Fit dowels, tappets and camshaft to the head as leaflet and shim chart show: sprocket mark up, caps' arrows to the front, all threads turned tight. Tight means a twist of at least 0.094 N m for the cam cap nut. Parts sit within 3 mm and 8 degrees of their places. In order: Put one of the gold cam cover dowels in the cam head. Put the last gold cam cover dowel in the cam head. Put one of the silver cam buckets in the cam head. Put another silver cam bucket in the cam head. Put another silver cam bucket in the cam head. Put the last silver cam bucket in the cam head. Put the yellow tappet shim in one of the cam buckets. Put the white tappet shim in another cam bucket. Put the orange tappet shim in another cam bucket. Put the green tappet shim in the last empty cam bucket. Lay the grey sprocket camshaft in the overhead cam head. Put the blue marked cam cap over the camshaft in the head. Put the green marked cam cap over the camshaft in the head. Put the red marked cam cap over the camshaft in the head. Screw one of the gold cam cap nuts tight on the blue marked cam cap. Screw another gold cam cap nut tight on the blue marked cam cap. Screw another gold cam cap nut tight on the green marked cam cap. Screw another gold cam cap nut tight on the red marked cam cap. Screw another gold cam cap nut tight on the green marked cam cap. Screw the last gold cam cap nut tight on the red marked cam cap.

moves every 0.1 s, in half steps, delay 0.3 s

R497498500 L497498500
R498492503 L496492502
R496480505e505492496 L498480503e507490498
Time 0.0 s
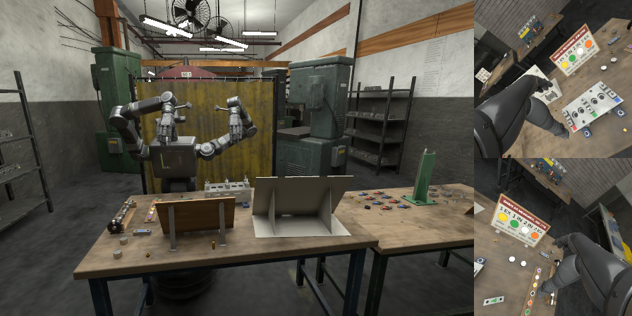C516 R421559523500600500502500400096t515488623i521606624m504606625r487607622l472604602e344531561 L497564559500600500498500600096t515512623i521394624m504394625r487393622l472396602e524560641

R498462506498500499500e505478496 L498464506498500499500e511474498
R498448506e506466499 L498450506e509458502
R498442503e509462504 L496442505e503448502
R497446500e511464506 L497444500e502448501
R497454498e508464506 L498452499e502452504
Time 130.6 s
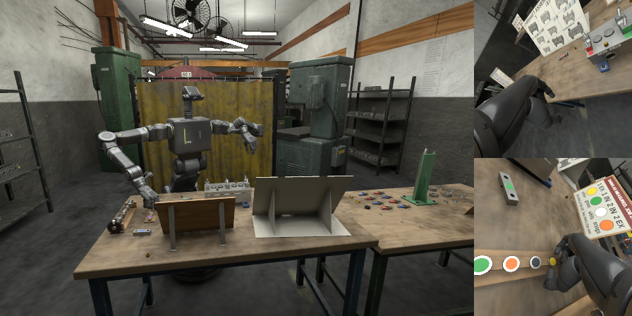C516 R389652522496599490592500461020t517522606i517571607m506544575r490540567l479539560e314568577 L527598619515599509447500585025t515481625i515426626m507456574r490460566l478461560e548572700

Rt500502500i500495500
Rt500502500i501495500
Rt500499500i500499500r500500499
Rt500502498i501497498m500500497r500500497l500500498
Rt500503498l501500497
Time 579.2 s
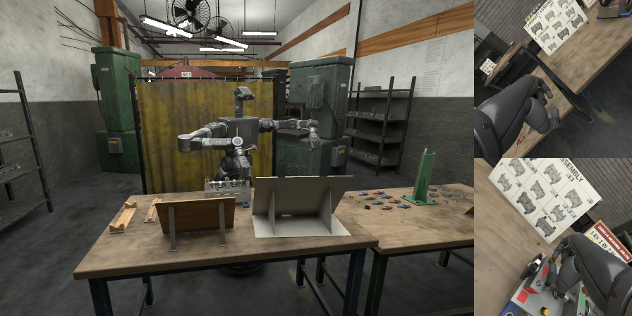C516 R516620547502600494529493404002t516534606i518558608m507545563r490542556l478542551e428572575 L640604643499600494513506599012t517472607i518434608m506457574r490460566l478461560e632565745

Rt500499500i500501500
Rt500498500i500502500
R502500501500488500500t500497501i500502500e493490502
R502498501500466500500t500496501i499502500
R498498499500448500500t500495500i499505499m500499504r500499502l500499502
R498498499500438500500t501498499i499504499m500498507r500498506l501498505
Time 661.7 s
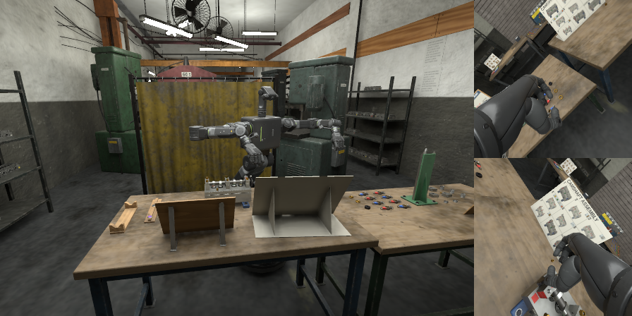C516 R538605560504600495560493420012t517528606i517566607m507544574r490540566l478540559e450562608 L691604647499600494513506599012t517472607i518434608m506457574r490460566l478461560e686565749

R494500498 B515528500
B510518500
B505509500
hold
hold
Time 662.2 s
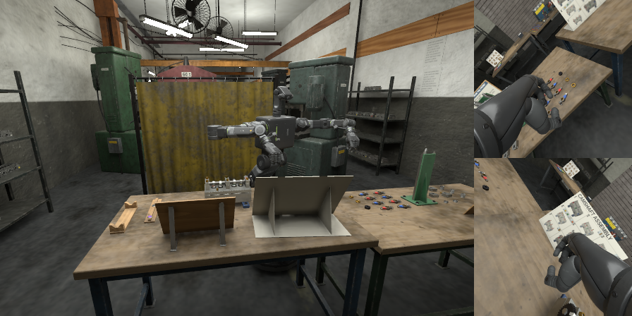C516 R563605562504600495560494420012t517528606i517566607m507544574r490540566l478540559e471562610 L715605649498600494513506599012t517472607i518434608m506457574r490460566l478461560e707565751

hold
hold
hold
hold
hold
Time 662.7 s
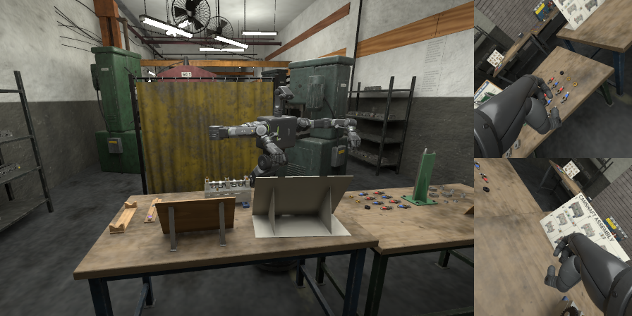C516 R563605562504600495560493420012t517528606i517566607m507544574r490540566l478540559e471562610 L715604649499600494513506599012t517472607i518434608m506457574r490460566l478461560e708565751

hold
R498490496500504500500
R494482491500510500500
R486484479501526498500
R474494465503542500500
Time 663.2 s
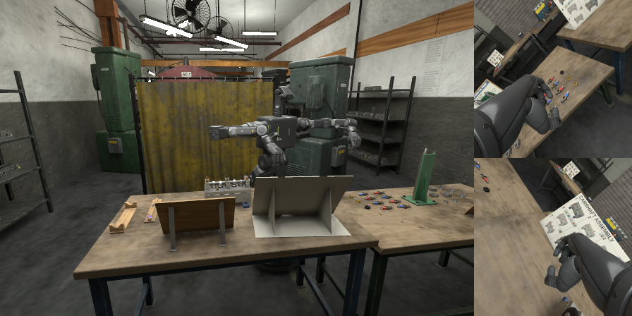C516 R563605562504600495560493420012t517528606i517566607m507544574r490540566l478540559e472562610 L716604649499600494513506599012t517472607i518434608m506457574r490460566l478461560e708565751

R465504453504556498500
R460512447504564498500
R458518446506568499500
R458520446504570501500
R460524447503568502500
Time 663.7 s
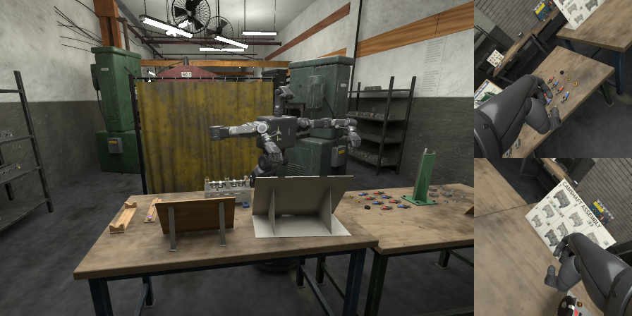C516 R557603555504600496530495405012t517528606i517566607m507544574r490540566l478540559e474563607 L716604649499600494513507599012t517472607i518434608m506457574r490460566l478461560e708565751

R460528447502568501500
R460534447503568500500
R460538447503568500500
R460542447503568502500
R460546447503566502500e543518463
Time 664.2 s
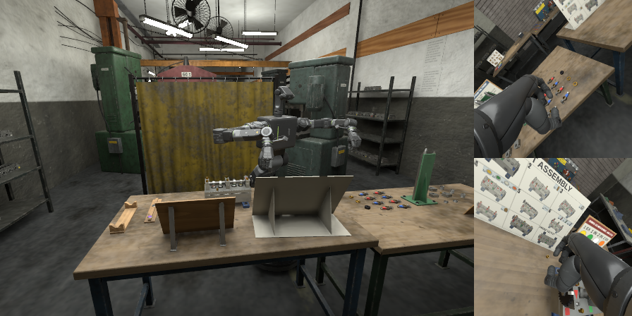C516 R547608542503600497476498403012t517528606i517566607m507544574r490540566l478540559e479566600 L716604649499600494513506599012t517472607i518434608m506457574r490460566l478461560e708565751

R461554448503564502500
R462560451502562501500
R465572456502558501500
R467584460500552503500
R476592469500540503500
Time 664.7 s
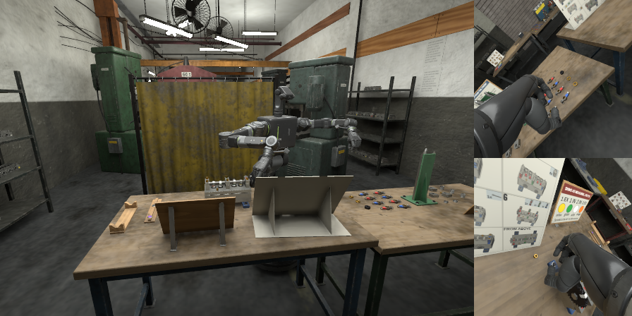C516 R536621528501600499422501437012t517528606i517566607m507544574r490540566l478540559e491573589 L716604649499600494513506599012t517472607i518434608m506457574r490460566l478461560e708565751

R483592480499528502500
R492570491500514500500
R497546498
R500520500
hold
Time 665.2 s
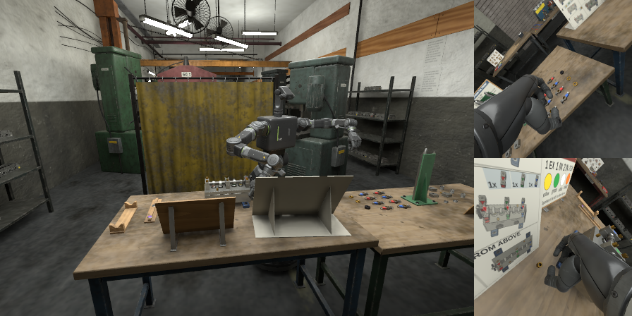C516 R529643520500600500405500469012t517528606i517566607m507544574r490540566l478540559e501582585 L716604649499600494513506599012t517472607i518434608m506457574r490460566l478461560e708565751

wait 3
R499498502
hold
hold
R499498502
hold
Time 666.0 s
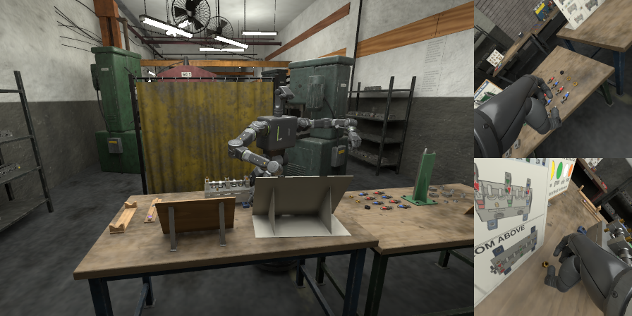C516 R529647520500600500405500470012t517528606i517566607m507544574r490540566l478540559e501583585 L716604649499600494513506599012t517472607i518434608m506457574r490460566l478461560e708565751

hold
R499510502
R499520502e504502498
R499532502e507506498
R500534500e508510499
R499530502e510514497
R500518500e506508499
R502508501
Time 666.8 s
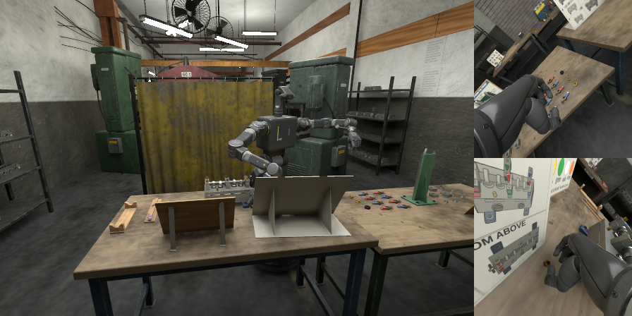C516 R529652520500600500405500470012t517528606i517566607m507544574r490540566l478540559e502584585 L716604649499600494513506599012t517472607i518434608m506457574r490460566l478461560e708565751

hold
R499500502
Rt501503500i500498500
Rt501505500i501495500
hold
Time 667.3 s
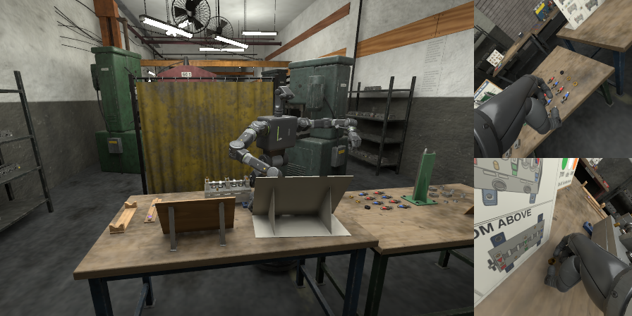C516 R529656520500600500405500470012t517528606i517566607m507544574r490540566l478540559e503585585 L716604649499600494513506599012t517472607i518434608m506457574r490460566l478461560e708565751

Ri500495500
Ri500495500
Rt500501500
Rt500502500
Rt500500499i500499499
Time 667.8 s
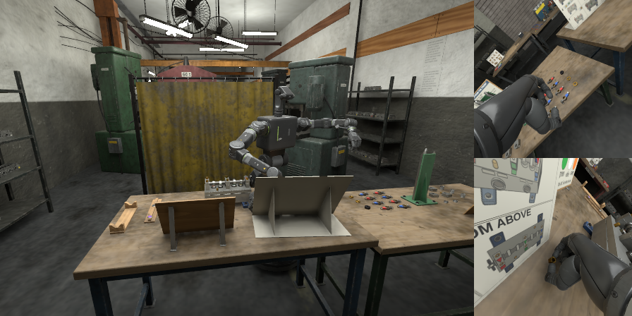C516 R529656520500600500405500470004t518533606i518560608m507544574r490540566l478540559e503585585 L716604649499600494513506599012t517472607i518434608m506457574r490460566l478461560e708565751

Rt500502498i501497498m500500498r500500498l501500499
Rt500505497i501495497m500500497r500500497l501500497
Rm500500497r500500497
Rt501505499i501494498m500500497r500500497l501500498
Rm500500497r500500497l500500498
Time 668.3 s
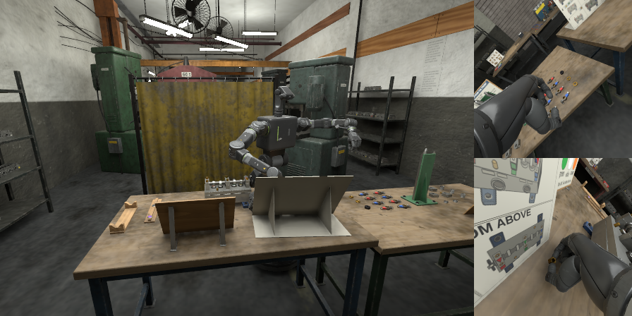C516 R529656520500600500405500470002t518534605i519558607m507544572r490540564l479540558e503585585 L716604649499600494513506599012t517472607i518434608m506457574r490460566l478461560e708565751

Rt501505498m500500497l500500498
Ri501494497m500500497r500500497l500500498
hold
R500492500m500500497r500501497l500501498
R499482502
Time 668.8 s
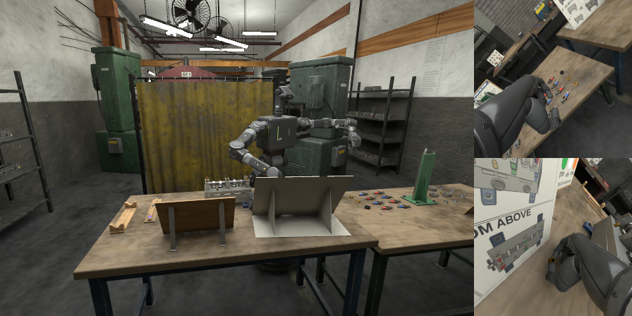C516 R529656520500600500405500470002t518534606i519557608m507544567r490540560l479540554e503585585 L716604649499600494513506599012t517472607i518434608m506457574r490460566l478461560e708565751

R499464502m500500497l500501498
R499448502m500501498r500501499
R497424508499496502500
R493400520499490502500
R489384532500480500500r499501499l500501500
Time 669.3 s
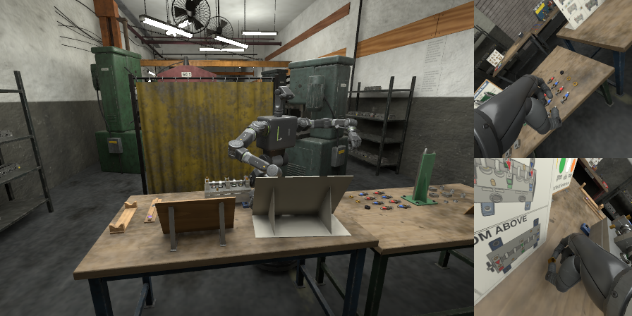C516 R529650520500600500405500470002t518534606i519557608m507544563r490541557l478541551e501583585 L716604649499600494513506599012t517472607i518434608m506457574r490460566l478461560e708565751

R483384545501472498500
R478394559500464500500
R474406571502458501500
R472420577502454501500
R471436581501450498500
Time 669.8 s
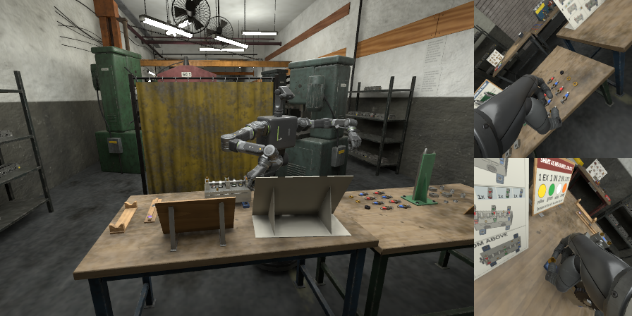C516 R526625528500600499411500455002t518534606i519557608m507545563r490542556l478542551e491574590 L716604649499600494513506599012t517472607i518434608m506457574r490460566l478461560e708565751

R469454587501446498500
R467472590502444501500e428452621
R470498583502448501500
R478530566501458498500
R486544542501474498500
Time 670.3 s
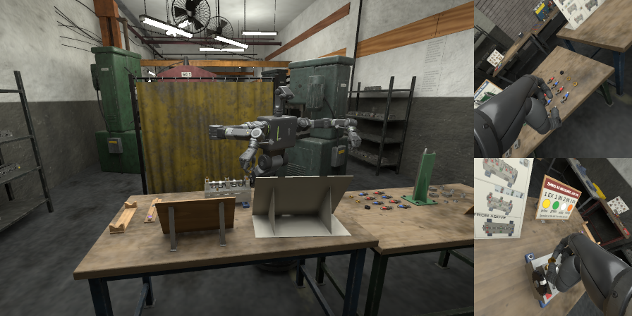C516 R518608551499600499442499419002t518534606i519557608m507545563r490542556l478542551e468558617 L716604649499600494513506599012t517472607i518434608m506457574r490460566l478461560e708565751

R494544518501488498500
R500530503
R500514497
R500504497
hold
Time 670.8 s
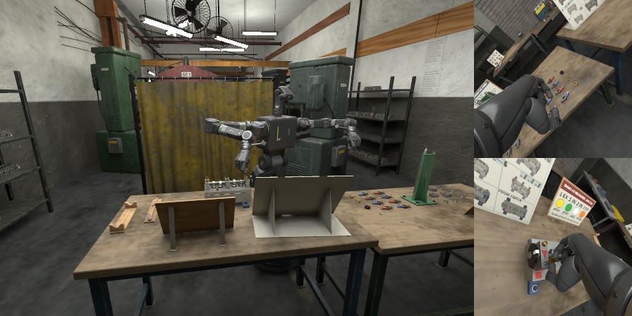C516 R514616561500600499461499408002t518534606i519557608m507545563r490542556l478542551e462553632 L716604649499600494513507599012t517472607i518434608m506457574r490460566l478461560e708565751

hold
hold
hold
R502500497
R504500495
hold
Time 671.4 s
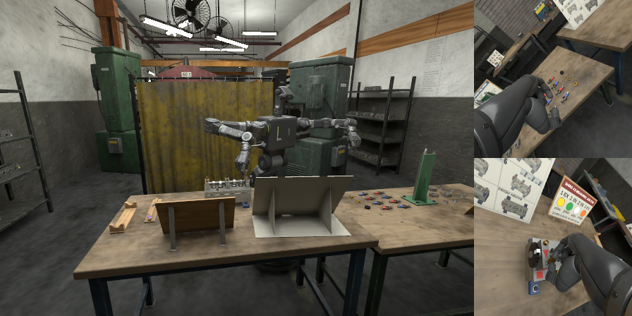C516 R514617561500600499460499408002t518534606i519557608m507545563r490542556l478542551e462553632 L716604649499600494513507599012t517472607i518434608m506457574r490460566l478461560e708565751

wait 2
R500500500
R498504499
R498506499
R500506500
R500504500
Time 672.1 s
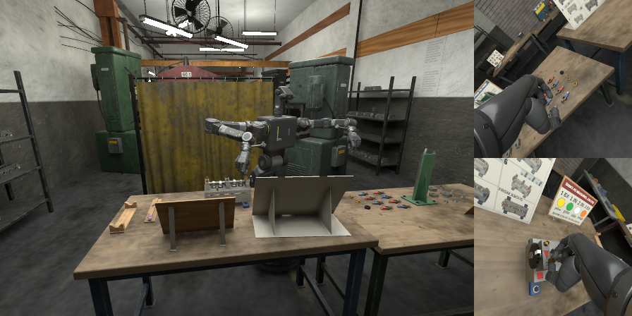C516 R514617560500600499460499408002t518534606i519557608m507545563r490542556l478542551e462553631 L716604649499600494513507599012t517472607i518434608m506457574r490460566l478461560e708565751

R501504498
R501504498
R501504498
R501504498
R501504498
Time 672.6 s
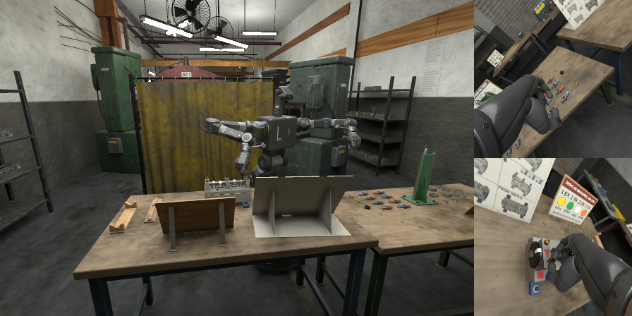C516 R514619561500600499460499408002t518534606i519557608m507545563r490542556l478542551e463553631 L716604649499600494513507599012t517472607i518434608m506457574r490460566l478461560e708565751

R501504498
hold
hold
Rt501504498i501498498m500500501r500500501l500500501
Rt500498500i500504500m500500502r500499502
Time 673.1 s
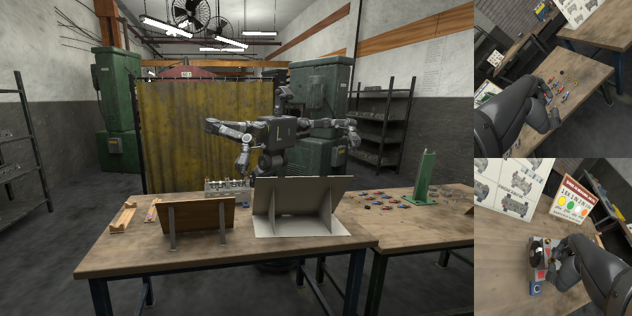C516 R514620561500600499460499408002t518534606i519557608m507545563r490542556l478542551e463553631 L716604649499600494513507599012t517472607i518434608m506457574r490460566l478461560e708565751

Rt499498500i501505500m500500503r500499502l500499502
Rt496498500i504503500r500499502l501499502
Rt492500500i507499500m500500502r500500502
Rt491502500i508497500m500500502r500500502l501500502
Rt494503500i505496500
Rt499505499i501495499m500500502r500500501
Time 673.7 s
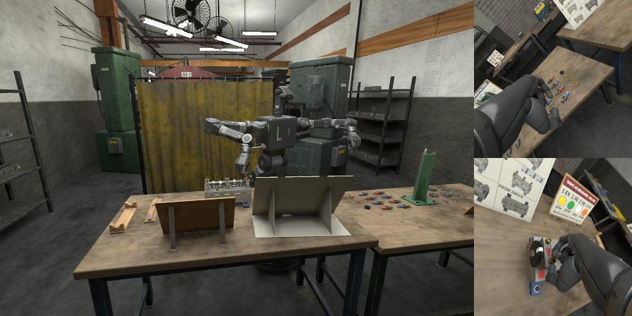C516 R514620561500600499460499408007t515532606i522562607m507545566r490541559l478541553e463553631 L716604649499600494513507599012t517472607i518434608m506457574r490460566l478461560e708565751

Rt504507498i496492498r500500501
Rt506509498i495491497l500500501
R501500498t506505499i495493497
hold
Rt506504498
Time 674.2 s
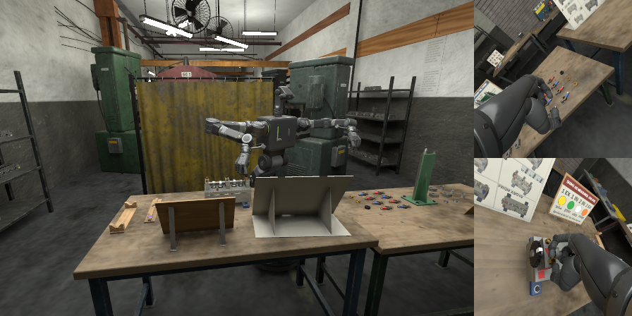C516 R514620560500600499460499408000t510538605i527555608m507545569r490541561l478541555e463553631 L716604649499600494513506599012t517472607i518434608m506457574r490460566l478461560e708565751

Rt506504498i496494496m500500501r500500501
Rt506504497
Rt507504497i497494496
Rt508505497i498495497
R507498498500498500500
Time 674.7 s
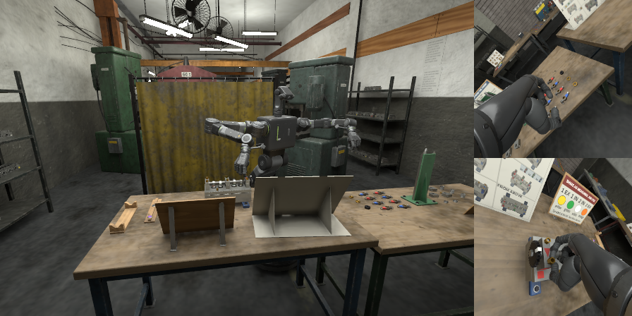C516 R513620561500600499460499408000t512537606i522555608m507545569r490541562l478541556e462553631 L715604649499600494513506599012t517472607i518434608m506457574r490460566l478461560e708565751

hold
Rt503497501i498503501
Rt503496500i498506500
Rt503496500i499506500
Rt499498499i502504500
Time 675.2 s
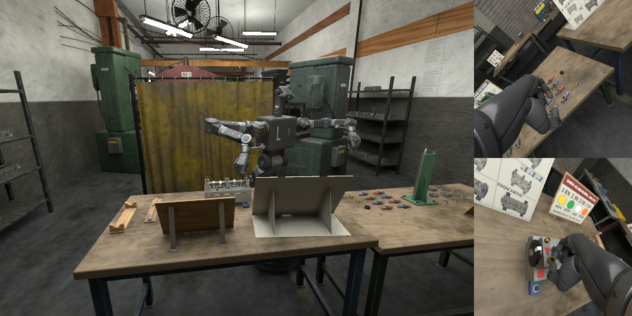C516 R513620561500600500460500408000t516536606i519556607m507545570r490541562l478541556e462553631 L715604649499600494513507599012t517472607i518434608m506457574r490460566l478461560e708565751

Rt494500500i506501501
Rt490502500i509498500
Rt491503500i508496500
Rt496504499i503495499
Rt502506499i498493498
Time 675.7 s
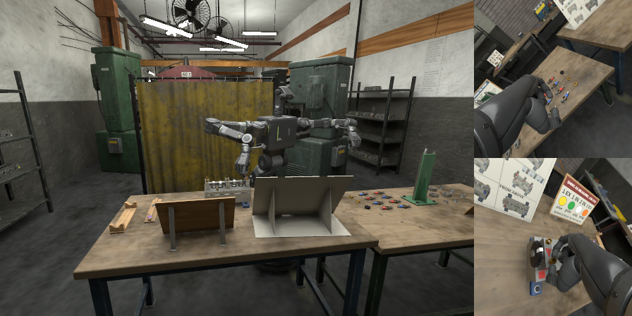C516 R514620560500600499461499408007t514532606i523562608m507545570r490541562l478541556e463553631 L716604649499600494513507599012t517472607i518434608m506457574r490460566l478461560e708565751

Rt506509498i495491497
Rt507506499
Ri496494497
Rt506505497i495494496
R501502498t506505497
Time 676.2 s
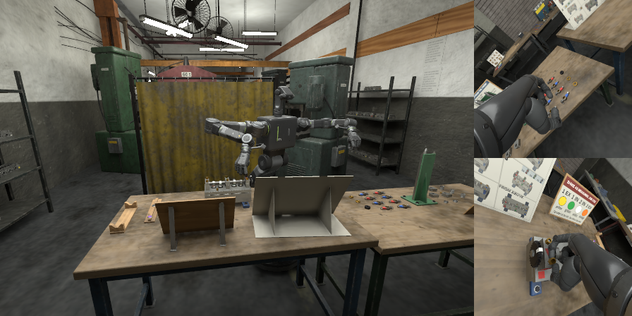C516 R514620560500600499461499408000t510537606i527555608m507545570r490541562l478541556e463553631 L716604649499600494513507599012t517472607i518434608m506457574r490460566l478461560e708565751

Rt507506496i496494496
Rt507507496i497494496
Rt507507496i497494496
hold
Rt506508496
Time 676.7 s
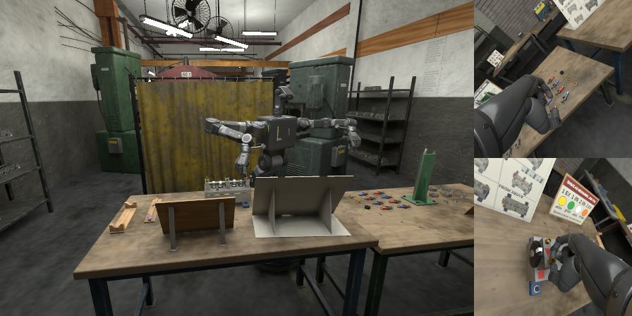C516 R514620561500600499461499408001t514535606i522557608m507545570r490541562l478541556e463553631 L716604649499600494513507599012t517472607i518434608m506457574r490460566l478461560e708565751

Rt503500500i499500500
Rt502499500i498503500
Rt502497499i498505500
Rt500498499i500504500
Rt496499500i505502500
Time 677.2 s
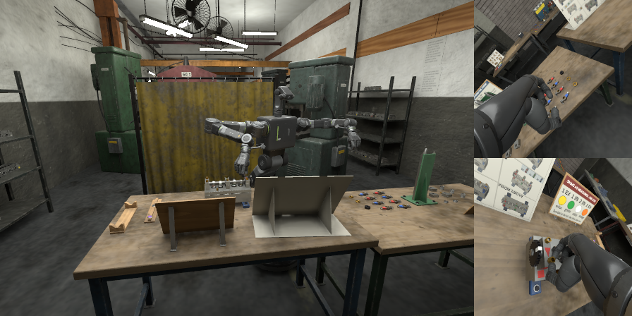C516 R514620561500600499461500408003t518534607i519558608m507545570r490541562l478541556e462553631 L715604649499600494513507599012t517472607i518434608m506457574r490460566l478461560e708565751

Rt491501500i508499500
Rt490503500i509496500
Rt494503500
Rt500505499i500494498
Rt505508498i496492497
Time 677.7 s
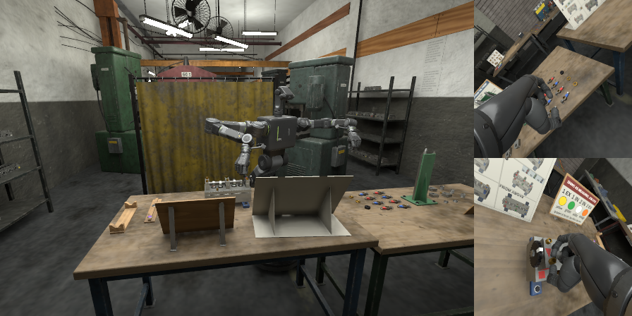C516 R514620561500600499461499408005t510533606i526560608m507545570r490541562l478541556e463553631 L716604649499600494513507599012t517472607i518434608m506457574r490460566l478461560e708565751

Rt506509498i495491497
Rt505505498
Rt506505498i495494497
Rt506505497i495494495
Rt507505497i495494495
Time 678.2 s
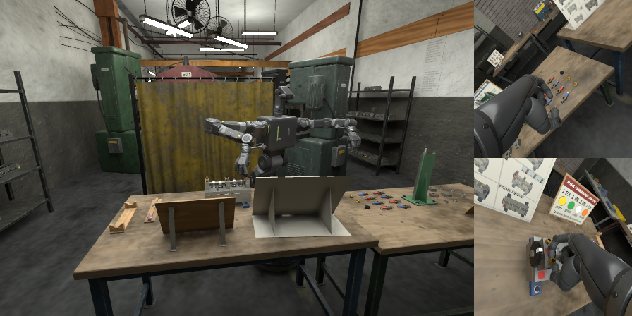C516 R514620561500600499461499408000t510537606i527555608m507545570r490541562l478541556e463553631 L716604649499600494513507599012t517472607i518434608m506457574r490460566l478461560e708565751

hold
Rt507506497i497494496
Ri497494496
Rt506507496
Rt505508496
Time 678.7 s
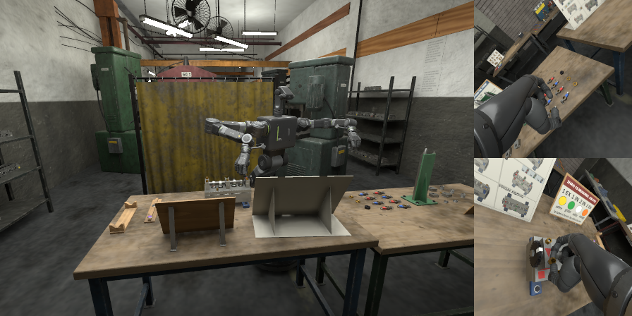C516 R514620561500600499461500408000t514535606i522556608m507545570r490541562l478541556e463553631 L716604649499600494513506599012t517472607i518434608m506457574r490460566l478461560e708565751

Rt502499500i500502500
Rt502498500i500505500
Rt501498499
Rt497499499i503503500
Rt493500500i507500500
